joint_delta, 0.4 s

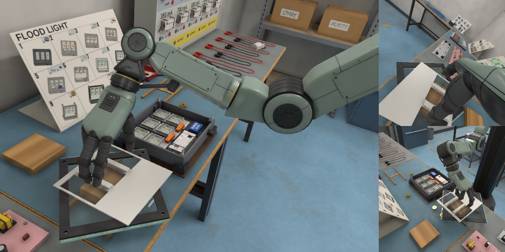R joints -21 37 69 37 -96 -72, 612 336 103, 0 1 -100, -17 99 1, 115, tips 19 -11 148, 30 124 149, 8 125 150, -13 49 79. Torso joints 631. Base. Camera 219 691 576, 42 -71 -57, -81 -58 13

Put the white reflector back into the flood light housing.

R503491455502544470479t500511501i500488501m500489500r500500500 B500500500
